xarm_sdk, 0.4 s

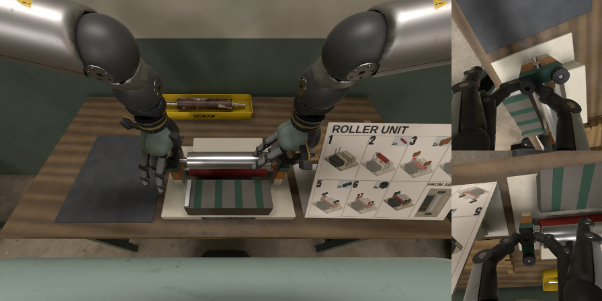R 389 -162 134, -1 -1 -100, 2 100 -1, 20, tips 0 -20 144, 23 89 140, 0 17 146, -23 78 145. L 388 146 134, 0 0 -100, 91 -41 0, 20, tips 0 21 144, 23 -79 145, 0 -17 145, -23 -78 144. Base. Head 0 55. Camera 126 0 558, 57 0 -82, 0 -100 0
right.set_servo_cartesian([389.1, -162.4, 134.4, -179.6, -0.4, 178.9])
right.set_gripper_position(133)
right.move_thumb(0.0, -20.0, 143.9)
right.move_index(23.0, 88.6, 140.2)
right.move_middle(0.0, 17.4, 145.9)
right.move_ring(-23.0, 78.1, 145.5)
left.set_servo_cartesian([387.6, 146.3, 134.2, -179.8, -0.2, 65.5])
left.set_gripper_position(131)
left.move_thumb(0.0, 20.6, 144.0)
left.move_index(23.0, -79.3, 144.8)
left.move_middle(0.0, -16.6, 145.4)
left.move_ring(-23.0, -78.3, 144.4)
base.move(0.0, 0.0, 0.0)
head.move(0.0, 54.9)

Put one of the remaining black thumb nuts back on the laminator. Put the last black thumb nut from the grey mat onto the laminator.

right.set_servo_cartesian([390.5, -163.5, 133.1, -179.3, -0.4, 128.8])
right.set_gripper_position(42)
right.move_thumb(0.0, -18.1, 143.0)
right.move_index(23.0, 87.6, 140.2)
right.move_middle(0.0, 13.4, 144.9)
right.move_ring(-23.0, 78.5, 145.2)
left.set_servo_cartesian([385.5, 148.1, 133.6, -179.9, -0.3, 15.4])
left.set_gripper_position(40)
left.move_thumb(0.0, 18.6, 143.5)
left.move_index(23.0, -78.7, 144.9)
left.move_middle(0.0, -13.1, 144.9)
left.move_ring(-23.0, -77.8, 144.9)
base.move(-0.1, -0.1, 0.0)
